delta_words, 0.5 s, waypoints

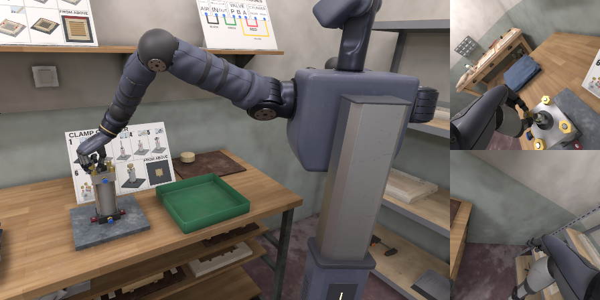R 433 279 1280, 0 100 0, 5 0 100, 96, tips 15 -12 123, 21 106 124, 4 106 125, -13 107 122, -28 104 102. L -417 418 837, 1 100 0, 89 0 45, 2, tips 16 -34 124, 16 -60 124, 7 -44 67, -9 -40 59, -21 -39 54. Camera 647, 1 37 93, 100 -4 0

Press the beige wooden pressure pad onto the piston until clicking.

R up 1 ccw 1 L left 1 near 2 cw 30 close 2t503468484i505528486m500499496r499498497l500499499
